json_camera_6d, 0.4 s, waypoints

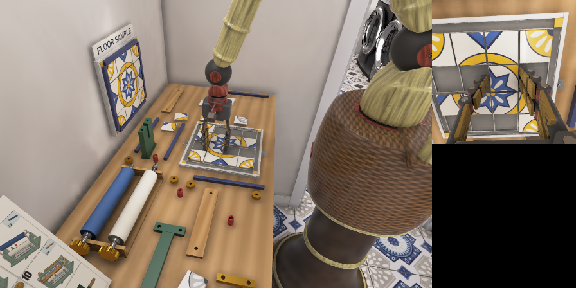R 0 0 985, -3 79 62, -98 -13 13, 61. Base. Camera 646, 3 -79 -62
{"arm": {"position": [0.000, 0.000, 0.985], "rotation": [-0.183, 0.602, -0.777, -0.983, -0.133, 0.128], "gripper": 0.061}, "base": [0.000, 0.000, 0.000]}

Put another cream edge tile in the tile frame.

{"arm": {"position": [0.000, -0.003, 0.983], "rotation": [-0.183, 0.603, -0.777, -0.983, -0.133, 0.128], "gripper": 0.062}, "base": [0.000, 0.000, 0.000]}
